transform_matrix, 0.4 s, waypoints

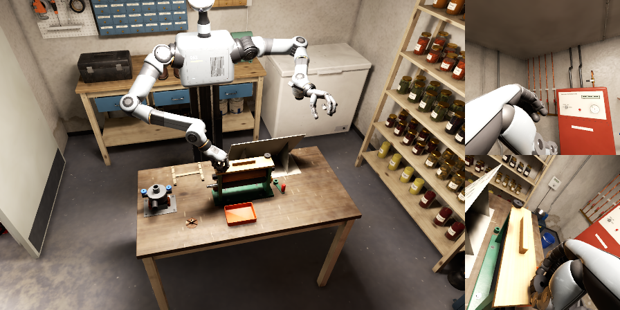R 523 -20 257, 3 3 -100, 50 87 4, 25, tips 16 23 123, 25 65 124, 6 65 125, -14 43 56. L 591 423 550, 81 -13 -58, -52 -62 -58, 45, tips 17 -16 123, 26 -77 125, 6 -77 125, -13 -40 67. Base. Camera 1579 -204 1288, -73 17 -66, 22 98 1
right matrix: -0.867 0.498 0.025 0.523 0.498 0.866 0.031 -0.020 -0.007 0.039 -0.999 0.257; gripper: 0.025; thumb: 0.016 0.023 0.123; index: 0.025 0.065 0.124; middle: 0.006 0.065 0.125; ring: -0.014 0.043 0.056
left matrix: 0.284 -0.520 0.805 0.591 -0.772 -0.622 -0.130 0.423 0.569 -0.585 -0.578 0.550; gripper: 0.045; thumb: 0.017 -0.016 0.123; index: 0.026 -0.077 0.125; middle: 0.006 -0.077 0.125; ring: -0.013 -0.040 0.067
base: 0.000 0.000 0.000

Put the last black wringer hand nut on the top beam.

right matrix: -0.862 0.507 0.024 0.523 0.507 0.861 0.031 -0.018 -0.005 0.038 -0.999 0.251; gripper: 0.010; thumb: 0.018 0.042 0.118; index: 0.024 0.058 0.123; middle: 0.006 0.057 0.122; ring: -0.013 0.043 0.056
left matrix: 0.284 -0.521 0.805 0.591 -0.771 -0.623 -0.131 0.424 0.570 -0.583 -0.579 0.549; thumb: 0.018 -0.016 0.123; ring: -0.013 -0.041 0.066
base: 0.000 0.000 -0.001
